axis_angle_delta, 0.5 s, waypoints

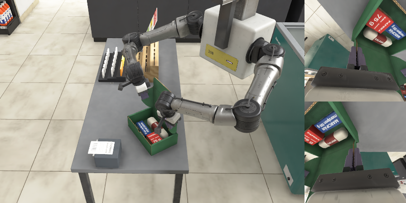R 458 -167 167, -25 11 -96, -43 -90 0, 2. L 493 78 168, -27 -4 -96, 17 -99 0, 2. Base. Camera 1161 752 1108, -48 -59 -65, -77 63 0

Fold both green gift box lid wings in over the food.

right position: 0.5 1.7 0.0; rotation: 0.01 0.00 1.00 20.5; gripper: 0.0
left position: 0.0 -1.7 0.0; rotation: 0.00 -0.03 -1.00 20.8; gripper: 0.0
base: 0.0 0.0 0.0
